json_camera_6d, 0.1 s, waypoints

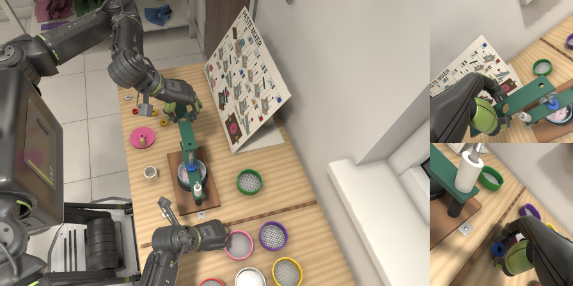R -16 273 883, -3 53 85, 91 -34 24, 22, tips 15 29 124, 23 66 125, 6 67 125, -10 40 63, -21 39 56. L -86 -70 844, 0 52 85, -96 23 -14, 29, tips 14 -23 124, 24 -67 125, 7 -68 125, -10 -43 56, -22 -41 51. Base. Camera 916, 2 -53 -85
{"right": {"position": [-0.016, 0.273, 0.883], "rotation": [-0.419, -0.777, 0.470, 0.908, -0.343, 0.242], "gripper": 0.022, "thumb": [0.015, 0.029, 0.124], "index": [0.023, 0.066, 0.125], "middle": [0.006, 0.067, 0.125], "ring": [-0.010, 0.040, 0.063], "little": [-0.021, 0.039, 0.056]}, "left": {"position": [-0.086, -0.070, 0.844], "rotation": [0.268, 0.822, -0.503, -0.963, 0.228, -0.142], "gripper": 0.029, "thumb": [0.014, -0.023, 0.124], "index": [0.024, -0.067, 0.125], "middle": [0.007, -0.068, 0.125], "ring": [-0.010, -0.043, 0.056], "little": [-0.022, -0.041, 0.051]}, "base": [0.000, 0.000, 0.000]}

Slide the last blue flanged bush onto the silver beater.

{"right": {"position": [-0.015, 0.273, 0.883], "rotation": [-0.428, -0.770, 0.473, 0.904, -0.351, 0.246], "gripper": 0.007, "thumb": [0.016, 0.042, 0.121], "index": [0.022, 0.059, 0.123], "middle": [0.006, 0.059, 0.123], "ring": [-0.010, 0.040, 0.059], "little": [-0.020, 0.040, 0.054]}, "left": {"position": [-0.066, -0.014, 0.821], "rotation": [0.315, 0.806, -0.501, -0.949, 0.270, -0.162], "gripper": 0.015, "thumb": [0.016, -0.039, 0.120], "index": [0.023, -0.060, 0.124], "middle": [0.006, -0.061, 0.123], "ring": [-0.010, -0.044, 0.055], "little": [-0.021, -0.041, 0.052]}, "base": [0.000, 0.000, 0.000]}
